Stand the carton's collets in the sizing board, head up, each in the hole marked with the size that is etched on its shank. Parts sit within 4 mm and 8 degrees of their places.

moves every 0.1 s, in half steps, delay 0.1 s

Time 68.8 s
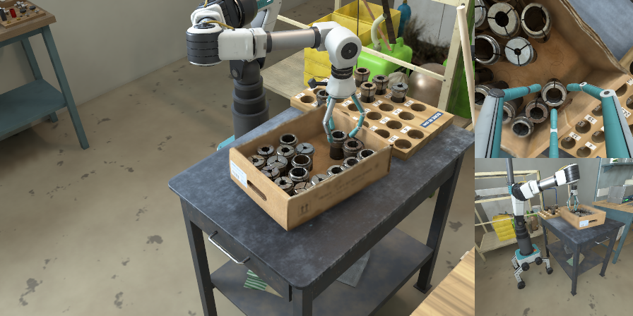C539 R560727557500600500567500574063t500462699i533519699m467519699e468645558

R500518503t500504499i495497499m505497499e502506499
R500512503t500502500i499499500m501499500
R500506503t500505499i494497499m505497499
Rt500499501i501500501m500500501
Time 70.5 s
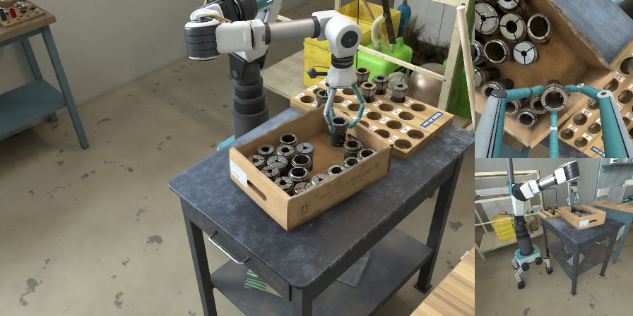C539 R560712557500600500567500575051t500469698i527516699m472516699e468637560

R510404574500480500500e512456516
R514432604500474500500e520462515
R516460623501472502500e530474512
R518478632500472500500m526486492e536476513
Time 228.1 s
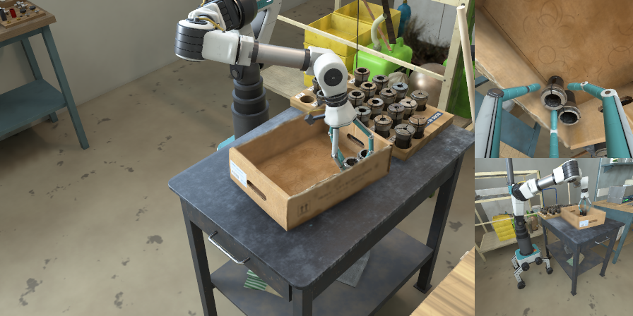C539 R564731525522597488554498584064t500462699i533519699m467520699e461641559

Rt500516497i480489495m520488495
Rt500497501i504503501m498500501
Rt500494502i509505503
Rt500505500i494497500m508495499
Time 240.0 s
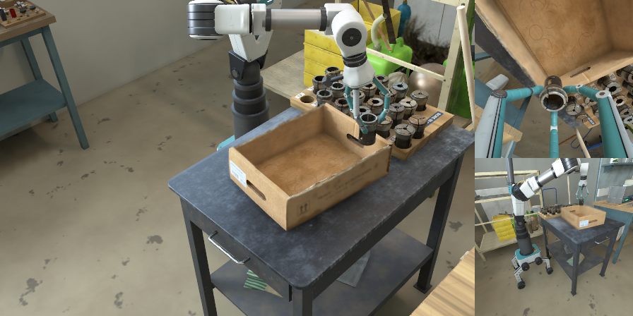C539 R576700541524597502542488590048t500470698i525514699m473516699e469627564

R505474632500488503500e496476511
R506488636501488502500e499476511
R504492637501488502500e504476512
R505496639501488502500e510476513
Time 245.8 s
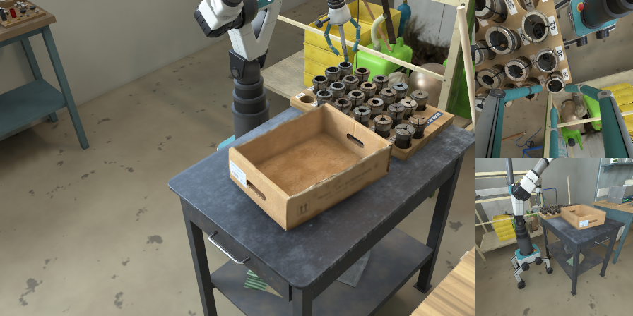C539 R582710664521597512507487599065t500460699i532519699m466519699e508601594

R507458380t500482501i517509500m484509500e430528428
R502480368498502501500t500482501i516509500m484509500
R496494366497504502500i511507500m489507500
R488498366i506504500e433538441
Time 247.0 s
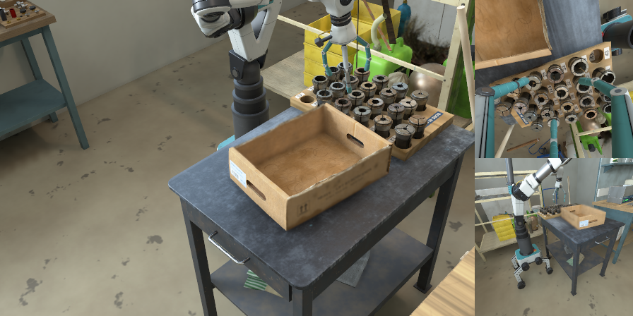C539 R571703597517598509512488599120t500434700i557533700m443533699e468618568

R429498385497504505500e415540480
R425498389e418538486
R418498394498504504500e413540490
R414498398497504502500e415538496
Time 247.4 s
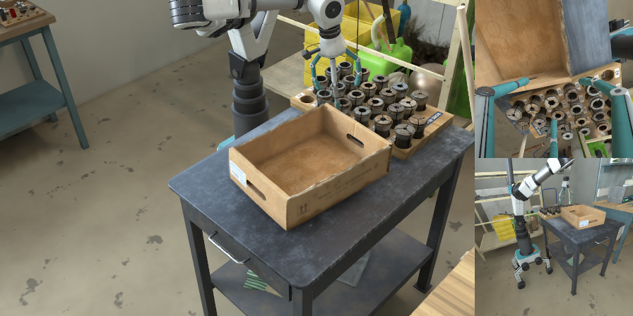C539 R558703576516598508514490598120t500434700i557533700m443533699e454625566

R406498404497504505500e415540499
R401498407497504505500e417542502
R398498413497504505500e415544506
R393498416e416544510
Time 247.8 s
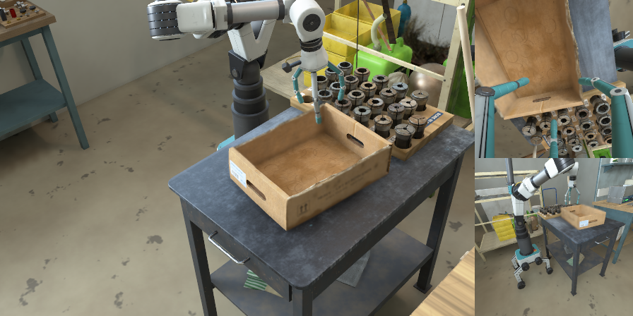C539 R542703559514599507517491598120t500434700i557533700m443533699e438631566

R388498423498504504500
R384498428497504505500
R382498435
R379498440497502505500
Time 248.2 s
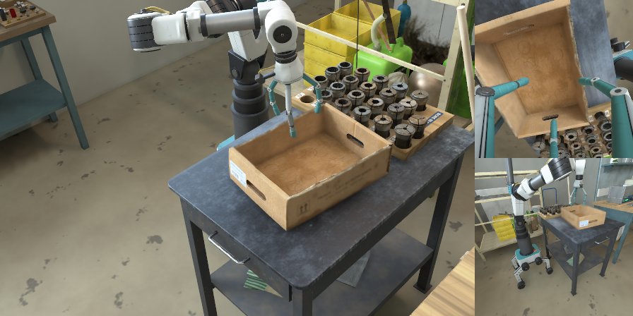C539 R522704545512599505519492598120t500434700i557533700m443533699e424641569

R377496447498504504500
R373496453498504504500
R369498461499504506500
R367498465498502507500
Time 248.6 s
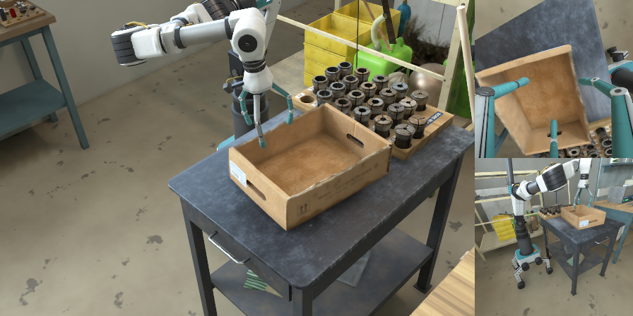C539 R500703535511599504521493598120t500434700i557533700m443533699e411652574

R366498473498502507500
R366498479497504505500
R365498487498504504500
R365498494498504504500
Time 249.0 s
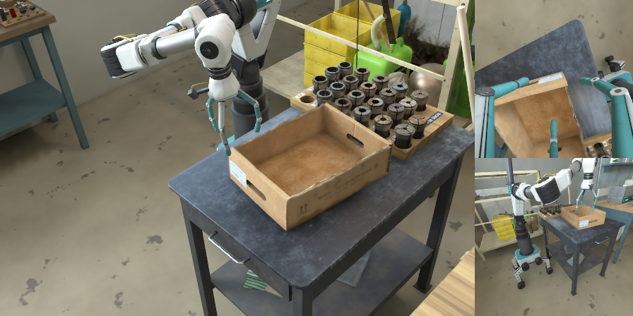C539 R477704530508600503523495597120t500434700i557533700m443533699e400665581

R380498500499502506500
R396498504499502506500
R408498507e461512541
R402498511498502504500
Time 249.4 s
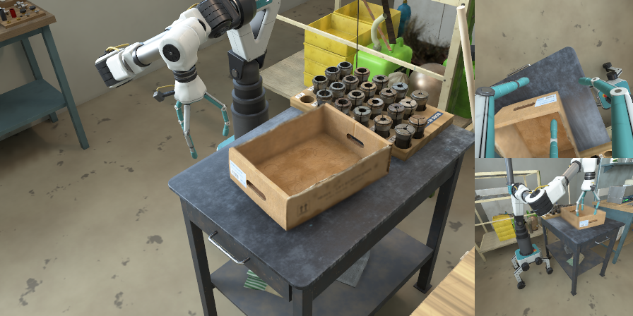C539 R456704530507600503524496597120t500434700i557533700m443533699e394673588

R384496518498504504500
R370494526498504504500
R366494530499504506500
R367500539e442468594
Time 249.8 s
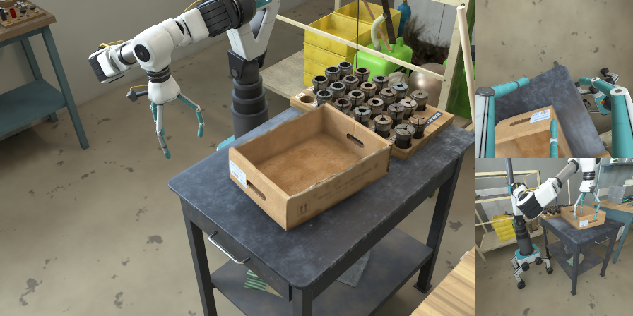C539 R436704533505600502526497596120t500434700i557533700m443533699e384672601

R370506545499502506500e442458607
R372516551498504504500e447446613
R377524554498504504500e455434620
R384538559498504504500e463426627
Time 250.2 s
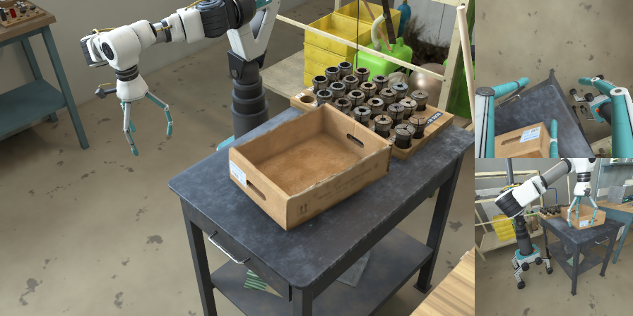C539 R413706540503600501528498596120t500434700i557533700m443533699e375664621

R389548563498502504500e475418622
R395556568e483442613
R401564568
R411566565498502501500
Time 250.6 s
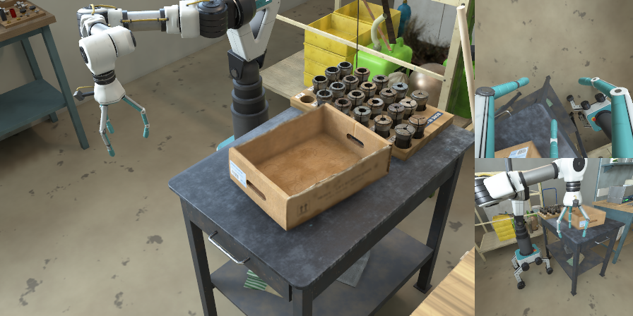C539 R394715550501600501529499596120t500434700i557533700m443533699e371654642

R425566560
R446552545
R466534532
R482516516
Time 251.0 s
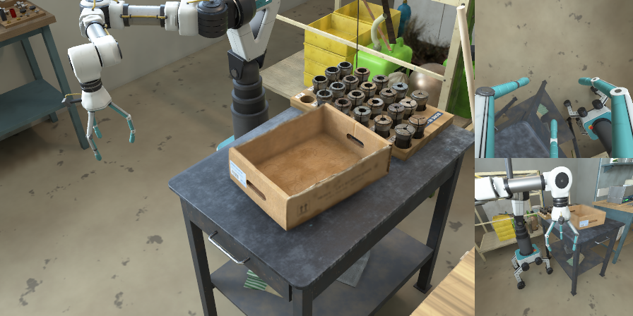C539 R382726560501600500530500595120t500434700i557533700m443533699e370655653

R493506508
hold
hold
hold
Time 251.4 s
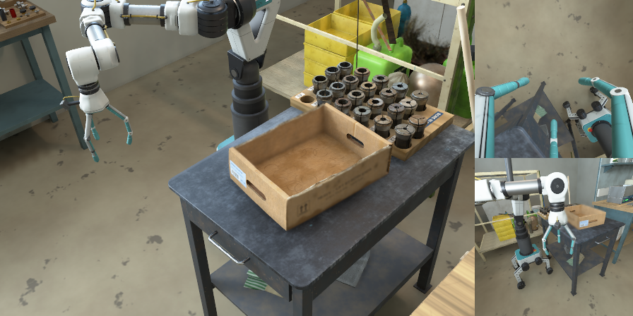C539 R380727561501600500530500595120t500434700i557533700m443533699e370655654

hold
hold
hold
R503496500
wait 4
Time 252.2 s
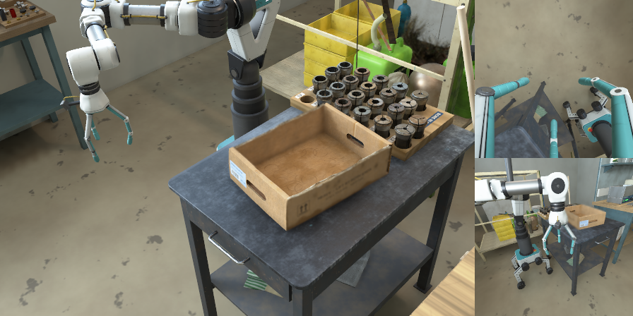C539 R380727561501600500530500595120t500434700i557533700m443533699e370655653

B497502502
B490506506
B480511511
B471516516
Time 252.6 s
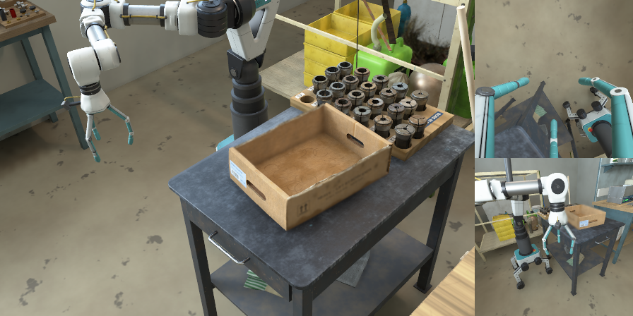C539 R381728563501600501529499596120t500434700i557533700m443533699e370655656

B463521521
B457524525
B451527529
B446529531
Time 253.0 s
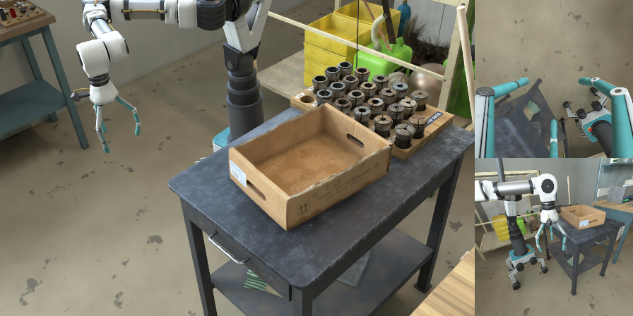C539 R386727576500600500522500598120t500434700i557533700m443533699e368655667

B442531533
B440532534
B439532535
B440532535
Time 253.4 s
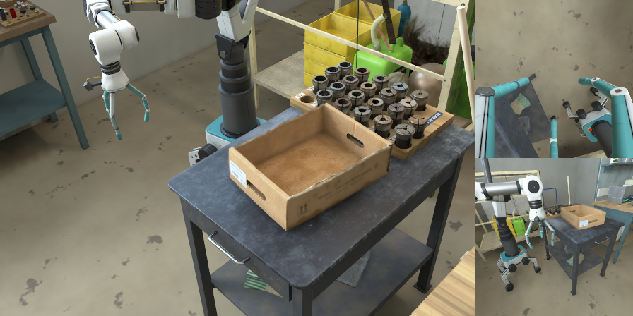C539 R391727594500600500512500599120t500434700i557533700m443533699e363655683

B442531533
B446530531
B451527528
B457524525
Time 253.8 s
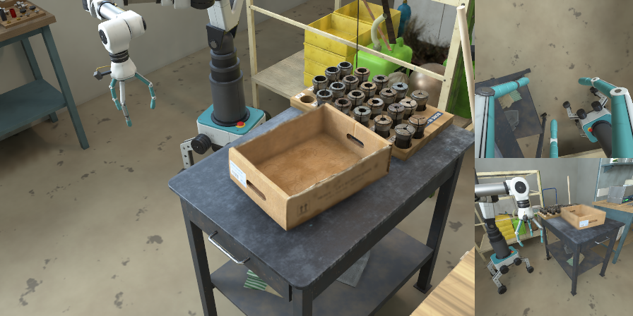C539 R394727611500600500502500600120t500434700i557533700m443533699e358655696

B464520521
B472516517
B480511512
B489506506
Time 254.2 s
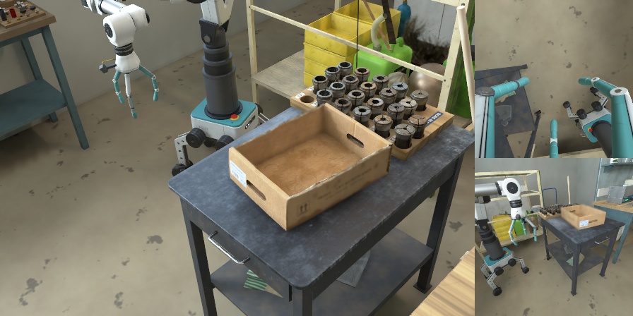C539 R395727620500600500497500600120t500434700i557533700m443533699e354655703

hold
hold
hold
hold
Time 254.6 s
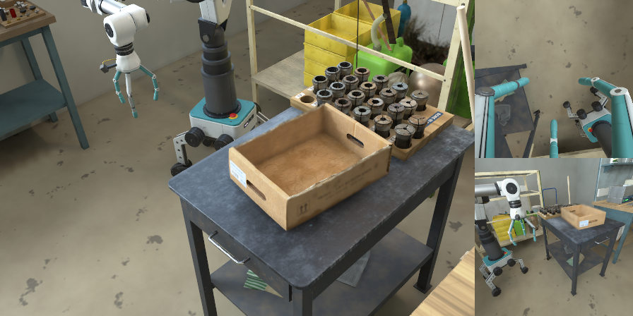C539 R394728620501600501497499600120t500434700i557533700m443533699e354655703

hold
hold
hold
hold
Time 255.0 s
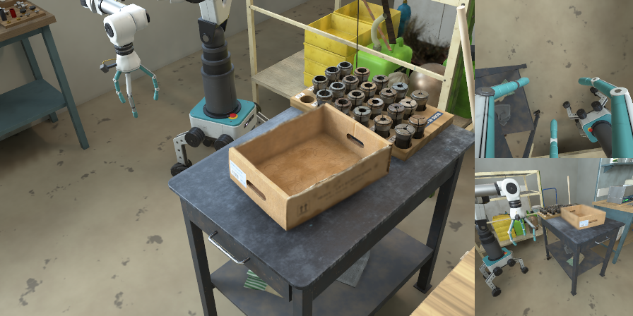C539 R395727620500600500497500600120t500434700i557533700m443533699e354655704

hold
R501502502e505492493
R501512502e511482494
R501524502e518478496
R501536502501500502500e523486497
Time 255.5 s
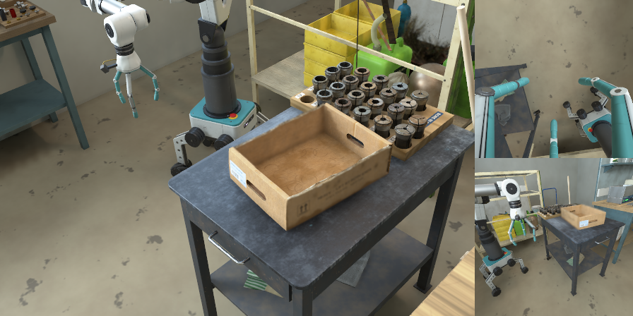C539 R395729620500600501497499600120t500434700i557533700m443533699e355652704

R501548502e528496496
R501558502e529504495
R500554503e529512498
R500552503e529520498
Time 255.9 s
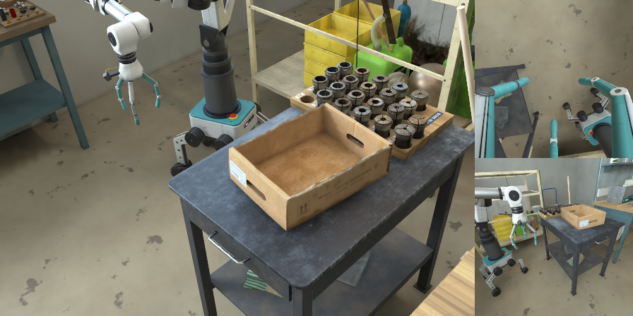C539 R395738620500600501497499600120t500434700i557533700m443533699e360652705

R500550503498500501500e529526498
R500550503e530528496
R500550503e530528496
R501546502500500500500e532530495
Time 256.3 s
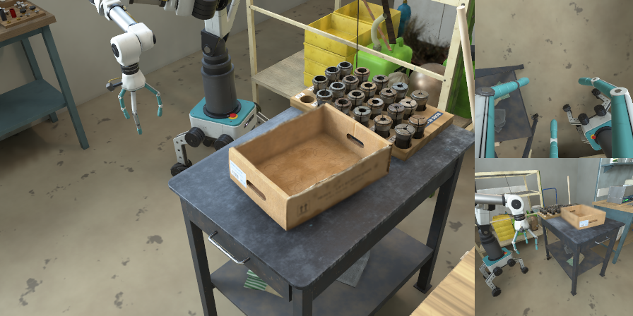C539 R395747620499600501497499600120t500434700i557533700m443533699e365656705

R500548503e529538495
R500548503e513580500
R495546504501500502500e500624503
R488544507502500506500e491664502
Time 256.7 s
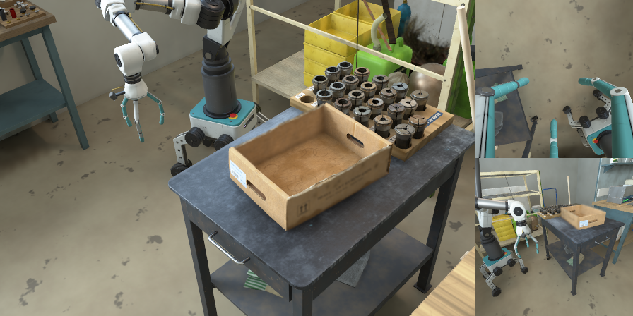C539 R395756620499600501497499600120t500434700i557533700m443533699e367667707

R482540509505500509500e496674498
R485544510505500509500e502692493
R492546506501500504500e513696487
R506550498498500497500e524710481
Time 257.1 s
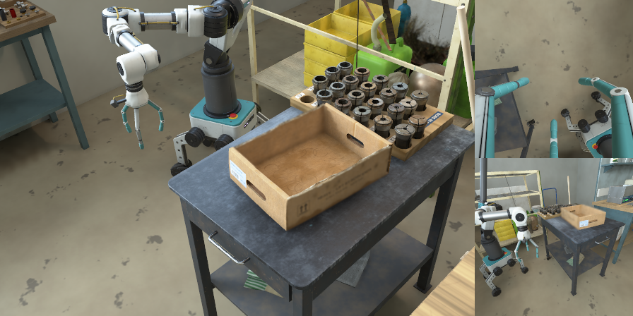C539 R392764621495600503497496600120t500434700i557533700m443533699e367699708

R515552493495500491500e535706477
R516556495e546702471
R509554498e546660471
R506544501501500502500e537602476
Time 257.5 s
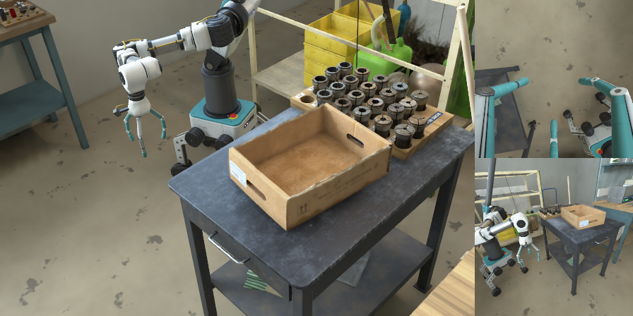C539 R394774620499600501496499600120t500434700i557533700m443533699e374733705

R501528502504500505500e525550483
R501516502
hold
hold
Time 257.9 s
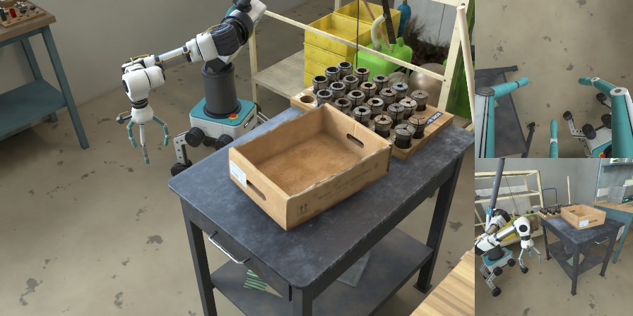C539 R395779620497600503496497600120t500434700i557533700m443533699e377739703

hold
hold
hold
R513498497498500501500t500501500i498499500m502499500e499482493
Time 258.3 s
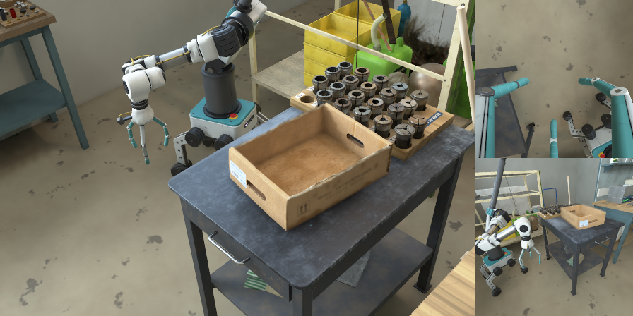C539 R395779620497600503496497600120t500434700i557533700m443533699e377739703

R528498490t500507500i493496500m507496500e495458491
R558500480498498501500t500511500i490494500m511494500e495428478
R585502468497496500500t500511500i490494500m511494500e498406466
R610508461494492499500t500511500i490494500m511494500e506400452
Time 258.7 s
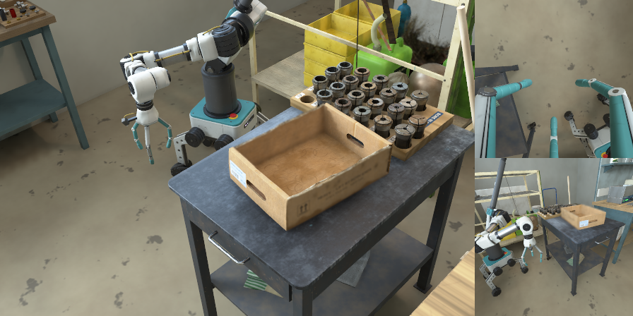C539 R403779617496600502496498600098t500444700i548528700m453527699e376729701

R623514459490490497500t500511500i490494500m510494500e514432440
R627524463489486496500t500505500i496497500m504497500e519474437
R628534468486482496500t500505500i496498500m503498500e520506438
R623550479483480495500t500504499i495497499m505497499e519518449
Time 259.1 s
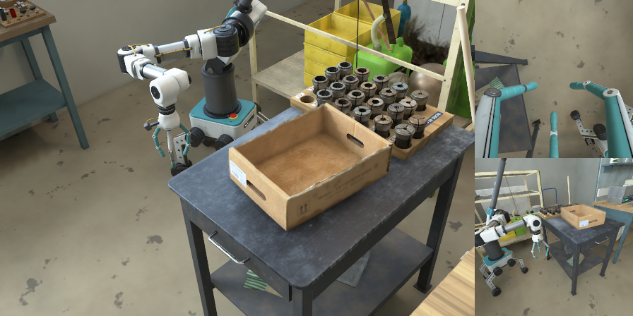C539 R424783609497600496488503599079t500453700i540523700m461522699e378720691

R616566492483478495500t500510498i487493498m513493498e516524459
R603584508483478495500t500502500i498498500m502499500e510526477
R589598522483478495500t500498501i504502501m496503501e506528488
R575608533482478494500e501528502
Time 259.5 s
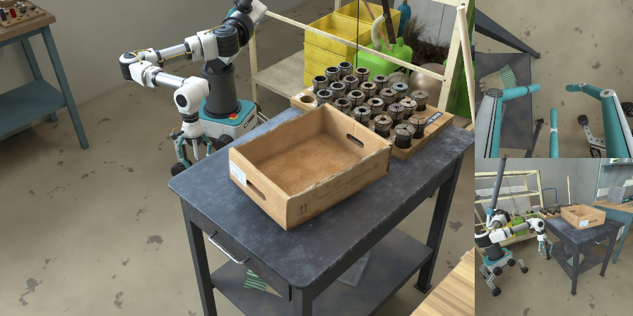C539 R443797608500599486475513596068t500458699i534519699m466520699e380724686

R563614544484476492500e497530512
R555616553484476492500e495524517
R550616557484478492500e498500507
R547614562483478491500e502474493
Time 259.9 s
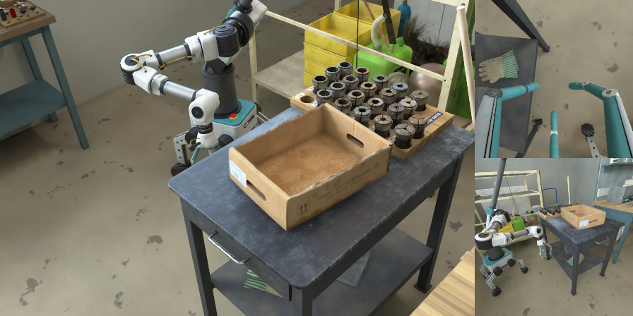C539 R454817615505597477463523590074t500457700i537521700m463522699e379727689

R545614566484478490500e509466475
R544612572487476490500e516476462
R544608572487476490500e520496454
R538588564488480492500e521508455
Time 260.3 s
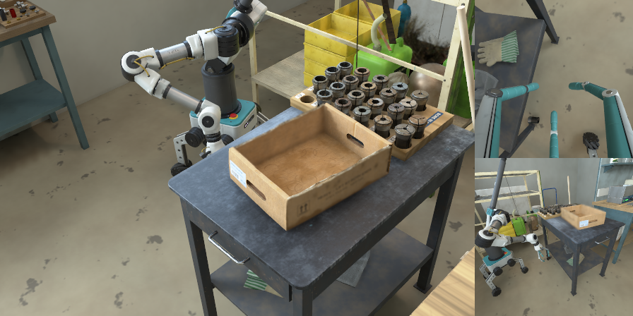C539 R463837626514594470453533582074t500457700i537521700m463522699e381723684

R533566551491484492500e533490435
R527550540492488493500e564450391
R528550539493488495500e592438358
R537558550494486492500e624458341
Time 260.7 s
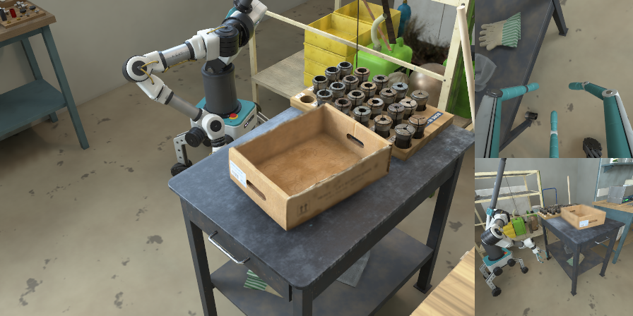C539 R468848633519592466448539576074t500457700i537521700m463522699e390717668

R547570562493482491500e646504343
R557578572491480489500e659546353
R569582578490478487500e671582372
R579580580490478485500e671608400
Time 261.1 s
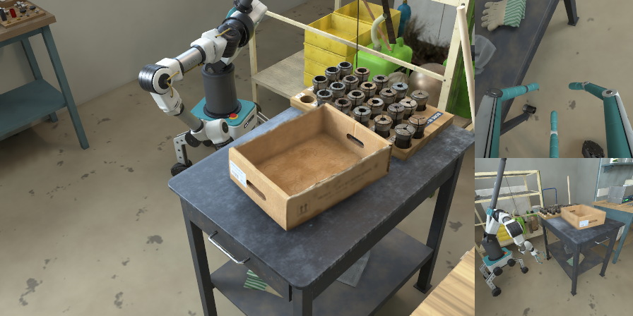C539 R478861644528589464442546567074t500457700i537521700m463522699e415721643

R585580581490478485500e656626433
R589580580490478487500e628636465
R591578579490478487500e597638494
R593578572490478487500e571634515
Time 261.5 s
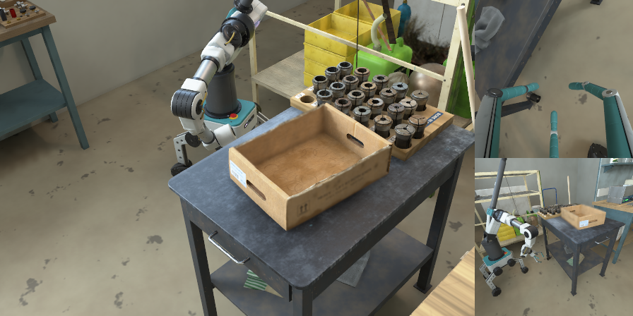C539 R494875657540584463437554556074t500457700i537521700m463522699e439744634

R595576565492478486500e554626529
R597578558492480486500e553616535
R598580550492480486500e563608537
R601582540492480486500
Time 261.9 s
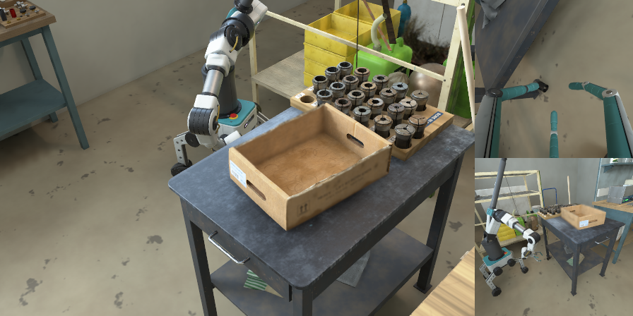C539 R511888667551578464436562545074t500457700i537521700m463522699e449764639

R602584529494482489500
R602588516495486491500
R601590502496490495500
R593590488498494497500e573564544
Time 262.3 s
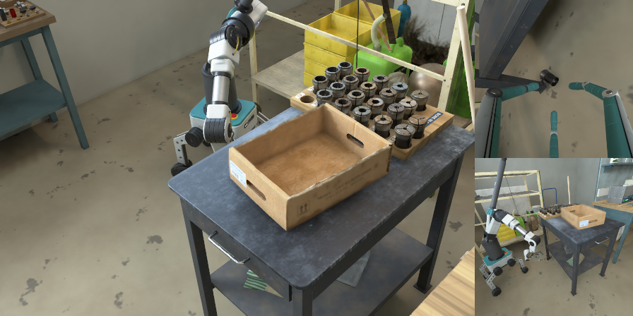C539 R529904671559574467436568537074t500457700i537521700m463522699e461779646

R581584477e568552541
R564568475
R542546479
R523524487
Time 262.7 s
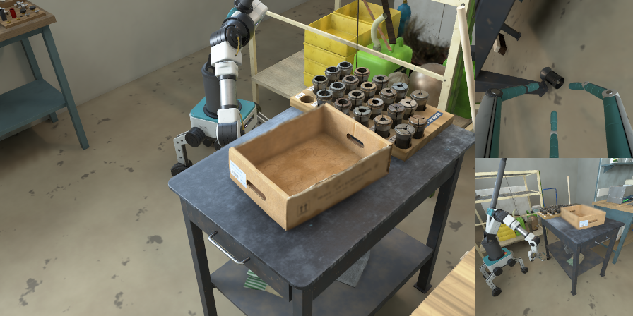C539 R541917667560573467436568535074t500457700i537521700m463522699e471787652

R509510495
hold
hold
hold
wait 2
